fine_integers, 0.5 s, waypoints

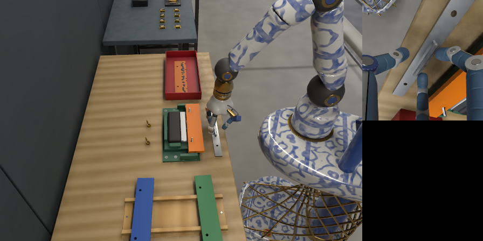R 385 116 31, 5 2 -100, 92 38 6, 44, tips 0 -30 147, 26 15 146, -25 15 146. Base. Camera 236 869 822, 25 -66 -71, -94 -35 -1
38466,11621,3076,17312,25848,741,4352,0,-3034,14675,2564,1467,14629,-2544,1474,14623,0,0,0

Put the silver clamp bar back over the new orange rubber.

38508,11650,2462,17288,25836,790,3606,0,-2234,14675,2064,1169,14629,-2047,1176,14624,7,3,0
